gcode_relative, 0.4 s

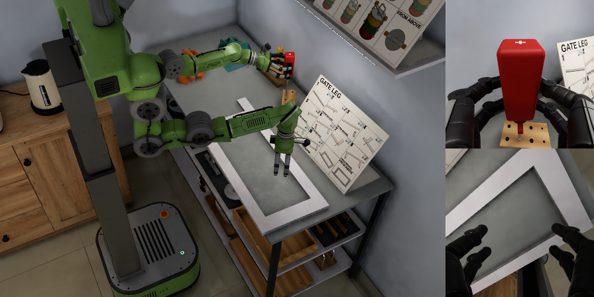R 524 -329 164, 0 0 -100, -58 -82 0, 90, tips 19 -53 147, 18 53 147, -18 53 146, -18 -53 147. L 806 98 227, 84 -49 -25, -51 -86 -1, 34, tips 19 25 144, 18 -26 144, -18 -24 144, -18 26 145. Base. Camera -163 -1266 1463, 29 62 -73, 90 -43 -1

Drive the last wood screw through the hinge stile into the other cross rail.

T1 G91 G1 X0.0 Y0.0 Z0.0 A0.0 B0.0 C0.0 S90.4
T2 G91 G1 X0.2 Y0.1 Z-8.0 A0.0 B0.0 C0.0 S19.3
